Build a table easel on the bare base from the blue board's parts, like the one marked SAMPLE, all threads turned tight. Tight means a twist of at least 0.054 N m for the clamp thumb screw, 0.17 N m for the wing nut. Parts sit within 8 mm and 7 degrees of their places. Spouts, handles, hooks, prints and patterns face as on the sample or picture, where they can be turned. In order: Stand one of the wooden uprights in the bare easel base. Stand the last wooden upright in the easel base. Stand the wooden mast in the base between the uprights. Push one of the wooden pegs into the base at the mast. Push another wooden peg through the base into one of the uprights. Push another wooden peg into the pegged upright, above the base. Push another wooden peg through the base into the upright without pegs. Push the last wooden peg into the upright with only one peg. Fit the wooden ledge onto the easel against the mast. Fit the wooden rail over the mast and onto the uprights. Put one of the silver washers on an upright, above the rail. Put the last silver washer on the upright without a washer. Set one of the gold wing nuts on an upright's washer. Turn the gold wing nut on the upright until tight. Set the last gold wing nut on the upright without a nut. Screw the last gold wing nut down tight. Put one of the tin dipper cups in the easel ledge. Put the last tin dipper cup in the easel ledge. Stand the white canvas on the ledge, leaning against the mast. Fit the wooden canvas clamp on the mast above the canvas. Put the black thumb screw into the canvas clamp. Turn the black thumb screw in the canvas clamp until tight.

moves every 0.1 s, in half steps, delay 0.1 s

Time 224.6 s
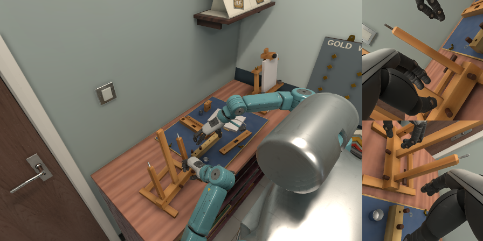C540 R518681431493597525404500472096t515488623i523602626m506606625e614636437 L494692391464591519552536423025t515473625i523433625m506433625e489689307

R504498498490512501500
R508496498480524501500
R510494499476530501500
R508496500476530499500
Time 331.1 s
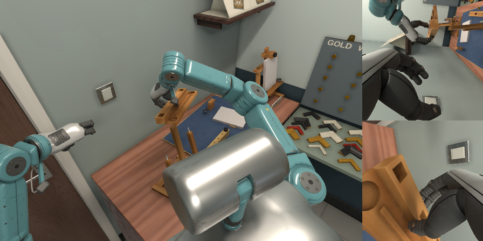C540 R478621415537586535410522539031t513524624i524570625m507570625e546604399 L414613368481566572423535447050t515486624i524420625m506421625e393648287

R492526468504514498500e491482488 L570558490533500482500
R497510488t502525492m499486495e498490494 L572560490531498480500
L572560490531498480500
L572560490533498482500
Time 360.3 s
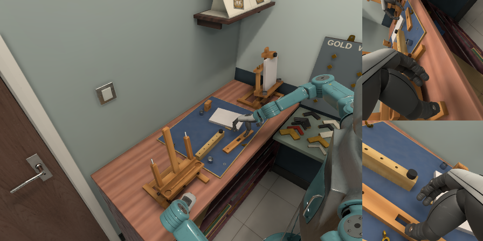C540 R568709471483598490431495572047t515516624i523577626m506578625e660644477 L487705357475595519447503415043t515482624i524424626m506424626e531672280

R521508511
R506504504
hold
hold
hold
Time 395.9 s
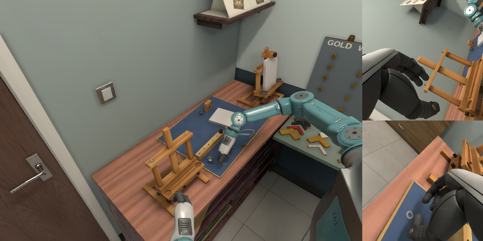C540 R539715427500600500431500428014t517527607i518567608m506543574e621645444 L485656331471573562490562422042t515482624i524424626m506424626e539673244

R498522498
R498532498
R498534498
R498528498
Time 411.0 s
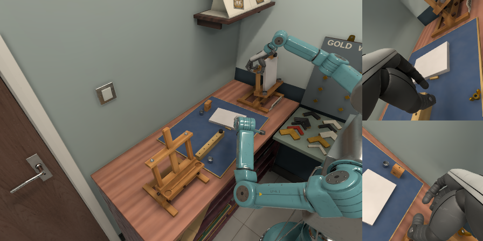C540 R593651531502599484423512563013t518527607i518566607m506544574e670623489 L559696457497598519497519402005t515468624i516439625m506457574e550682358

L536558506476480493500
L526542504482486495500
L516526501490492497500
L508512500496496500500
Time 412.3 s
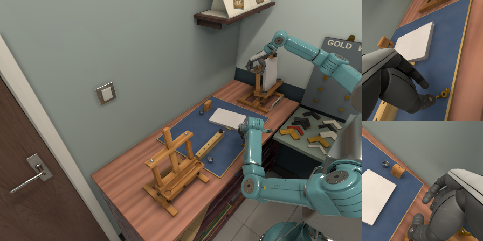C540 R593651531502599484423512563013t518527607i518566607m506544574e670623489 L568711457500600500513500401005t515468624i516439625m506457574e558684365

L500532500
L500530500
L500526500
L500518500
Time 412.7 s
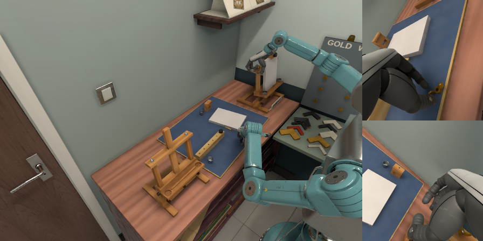C540 R593651531502599484423512563013t518527607i518566607m506544574e670623489 L567717457500600500513500401005t515468624i516439625m506457574e559686364

L502510500
L500504500
L500502500
hold
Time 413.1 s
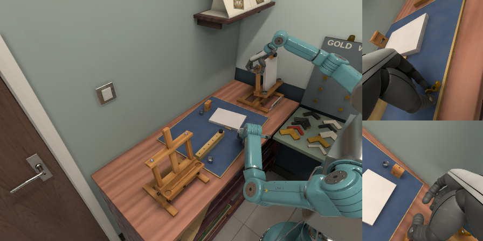C540 R593651531502599484423512563013t518527607i518566607m506544574e670623489 L567719457500600500513500401005t515468624i516439625m506457574e560687363

hold
Lt500494500i500503501
hold
Li500504500
Lt500495500i501507500
Lt500495500
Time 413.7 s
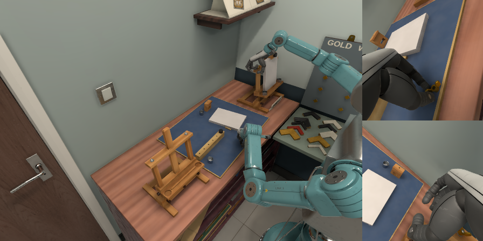C540 R593651531502599484423512563013t518527607i518566607m506544574e670623489 L567719457500600500513500401000t515463624i516442626m506457574e560687363

Li501506500
Lt500499499
Lt501495498i501507497m500500499
Lt501491496i501510496m500500497
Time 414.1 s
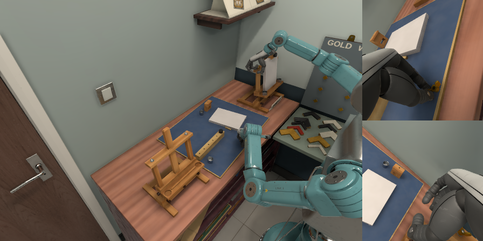C540 R593651531502599484423512563013t518527607i518566607m506544574e670623489 L567719457500600500513500401000t515461625i517446626m506457574e560687363

Lt501489496
Li501506497m500500497
Rt500499501i499502503m500500501 Lt501489497i501505498m500500497
Rt500493509i499509511m499501512 Lm500500497
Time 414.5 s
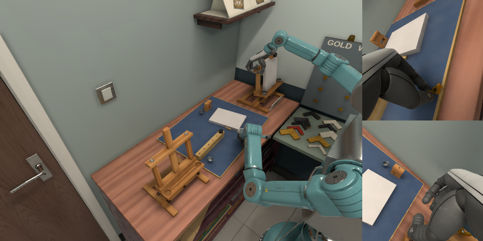C540 R593651531502599484423512563013t518527607i518566607m506544574e670623489 L567719457500600500513500401000t515462625i517450625m506457571e560687363

Rt501481517i500524518m498514535
Rt501469516i504533514m499537547 Lt502489496i501504498m500500497
Rt499468508i506526506m501558538
Rt498477501i506513500m502546519 Lm500500497
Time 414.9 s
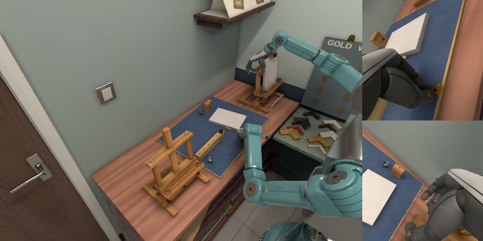C540 R593651531502599484423512563047t518511622i517590625m505554607e670623489 L567719457500600500513500401000t515462625i517450625m506456568e560687363

Rt497489499i504506499m501528503
Rt498496499i502504499m500513500 Lm500500497
hold
Rm500504500 L500496500
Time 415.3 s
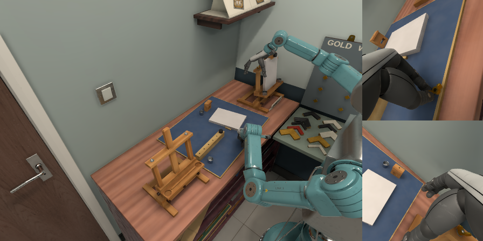C540 R593651531502599484423512563096t516488623i523605625m506602625e670623489 L567719457500600500513500401000t515462624i517450625m506456565e560687363

L500488500m500499499
L500472500
L500456500
L507446486504500500500
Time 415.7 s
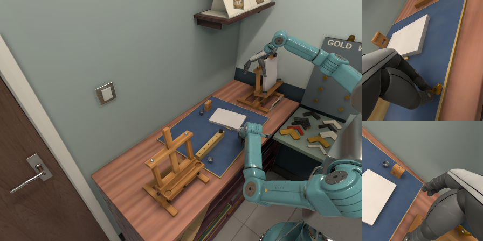C540 R593651531502599484423512563096t515488623i523604625m506606625e670623489 L567717457500600500514500401000t515462624i517450625m506456563e559686364

L518448459514502497500
L528452434522502495500e482528431
L535454418528502494500e479528411
L539456412528502494500e486528403
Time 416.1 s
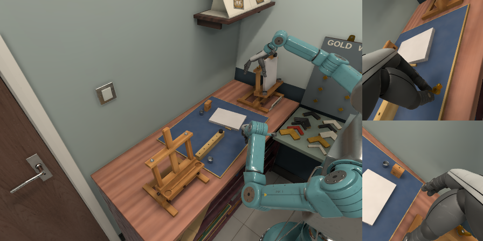C540 R593651531502599484423512563096t515488623i523604625m506606625e670623489 L571706450502600509513509401000t515462624i517450625m506455563e556688357

L537460414528502494500
L532466428524502495500
L521478451516502495500
L512488473508502498500
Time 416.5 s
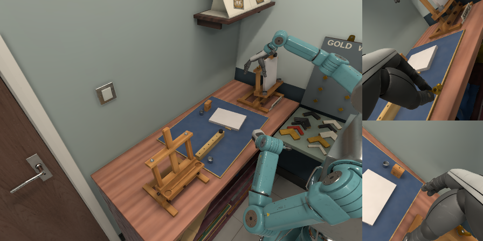C540 R593651530502599484423512563096t515488623i523604625m506606625e670623489 L578697433505596529512528405000t515462624i517450625m506455563e555694337

Lt503488496i500504498
hold
L500500500
hold
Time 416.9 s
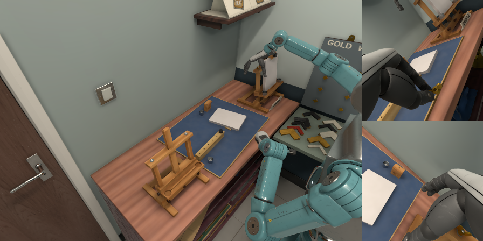C540 R593651531502599484423512563096t515488623i523604625m506606625e670623489 L580695430507594532512532406000t516462624i517450625m506455563e556695333

R500496500 L500496500
R500484500e494500498 L500486500e506490498
R500470500e490492495 L500474500502500500500e512478495
R502460498e487480491 L500462500e512464495
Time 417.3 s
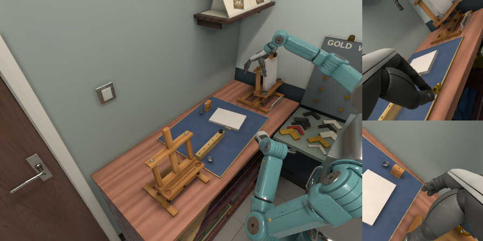C540 R593649531502599484423512563096t515488623i523604625m506606625e669623489 L580694430507594532512531406000t516462624i517450625m506455563e556694334

R502452498e485472489 L500452500e510458501
R500448500e485466489 L500448500e508456504
R500454500e487464489 L500456498e508458500
R500460500e491466488 L500460500e506458498
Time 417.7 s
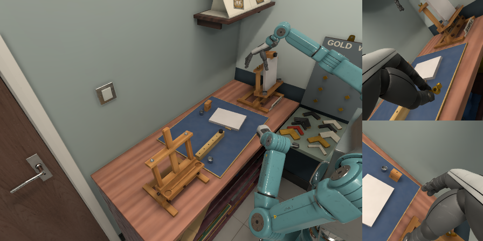C540 R593639530502599484423512563096t515488623i523604625m506606625e666617487 L580684430507594533512532406000t516462624i517450625m506455563e558686333

R500460500e491464490 L500458500e506458498
R500462502e493464490 L500460500e506458498
R498462500e491464490 L500462500e506458498
R498464500e493466490 L500464500e506458496
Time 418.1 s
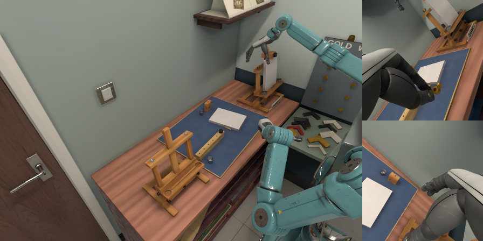C540 R593631530502599484423512563096t515488623i523604625m506606625e664609484 L580675430507594533512532406000t516462624i517450625m506455563e559677333

R498462500e493464490 L500462500e506458496
R500462500e491464490 L500462500e506458498
R500460502e491462490 L500460500e506458498
R500462500e491462490 L500462500e508458498
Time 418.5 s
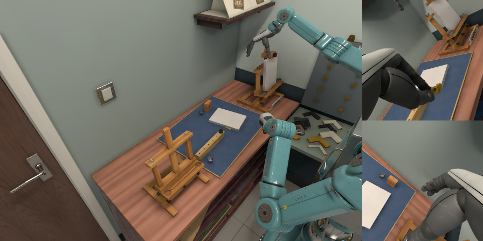C540 R593622530502599484423512563096t515488623i523604625m506606625e662601482 L580667430507594533512532406000t516462624i517450625m506455563e560668332

R500462500e491462490 L500462500e508458498
R498464500e489464489 L500464500e508458498
R498472502e489470491 L500470500e508460494
R498484502e492484492 L500484500e508474494
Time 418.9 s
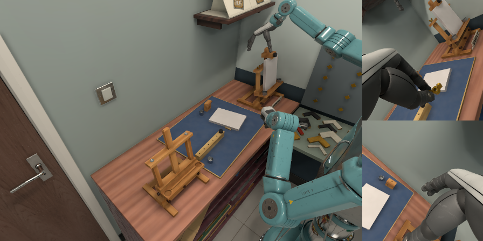C540 R593614530502599484423512563096t515488623i523604625m506606625e659593480 L580659430507594533512532406000t516462624i517450625m506455563e562659331

R500498500 Le506490498
hold
hold
hold
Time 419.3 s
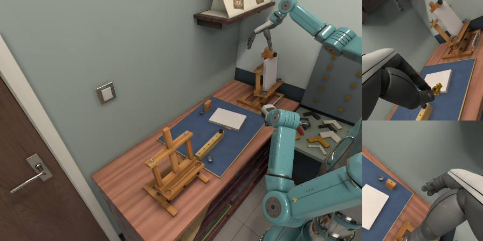C540 R593613530502599484423512563096t515488623i523604625m506606625e658591479 L580657430507594533512532406000t516462624i517450625m506455563e563656330

hold
B500502500
B501507498
R498498500 L498498500 B503515495
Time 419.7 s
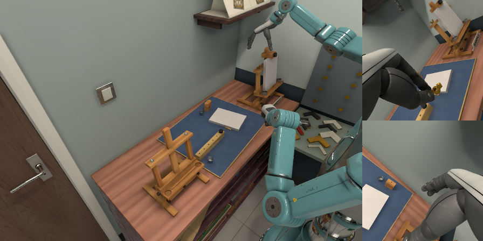C540 R593613530502599484423512563096t515488623i523604625m506606625e658591479 L580657430507594533512532406000t516462624i517450625m506455563e562656330

B505524492
B507532490
B508539488
B509545486
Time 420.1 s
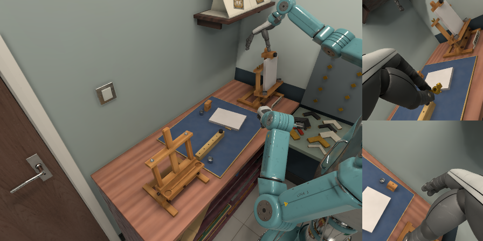C540 R589613526502599484425512565096t515488623i523604625m506606625e653591473 L573657426507594533510532406000t516462624i517450625m506455563e554656327

B511551483
B512556481
B513560480
B514564480
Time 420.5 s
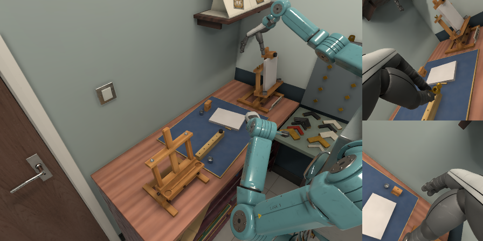C540 R579613516501599484428512568096t515488623i523604625m506606625e640591460 L558657417509594532505532405000t516462624i517450625m506455563e534656319

B514566479
B514567478
B515568478
B515567478
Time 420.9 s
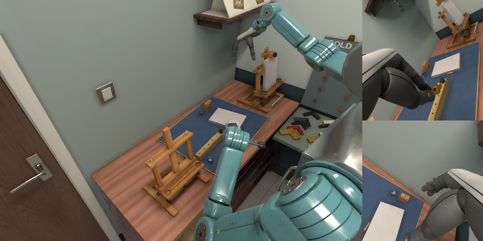C540 R564613504500599484432512573096t515488623i523604625m506606625e622591444 L537657406511594532499532405000t516462624i517450625m506455563e507656310

B514565479
B513563480
L502500500 B512559481
B511554482
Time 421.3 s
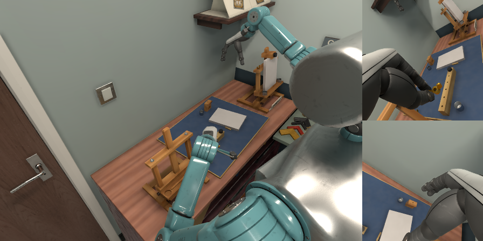C540 R549613493499599484437512577096t515488623i523604625m506606625e602591429 L516657397513594531493532406000t516462624i517450625m506455563e479656303

B510549484
B509543486
B508535489
B506528491
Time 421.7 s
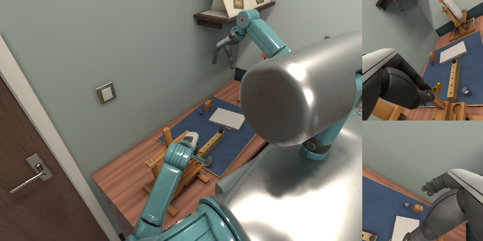C540 R537612485498599484441512580096t515488623i523604625m506606625e587591419 L499657391515594530488532406000t516462624i517450625m506455563e458656299

B504520493
B502512496
hold
hold
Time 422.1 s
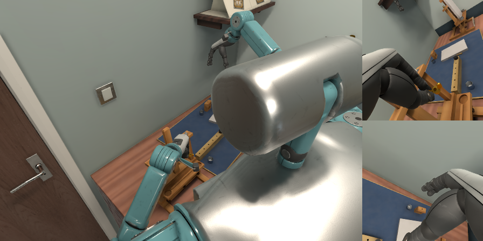C540 R532612482498599484443512581096t515488623i523604625m506606625e581591415 L492657389516594530486532406000t516462624i517450625m506455563e448656298

R502498500t500503501i500499500 L500498500
R502486492502500502500t500510502i500494501m500494500 L492492494500500504500
R501470480506498504500t500515501i500489500m500488500 L479484485500500508500
R506448466508498506500m500488500 L460470474499502514500
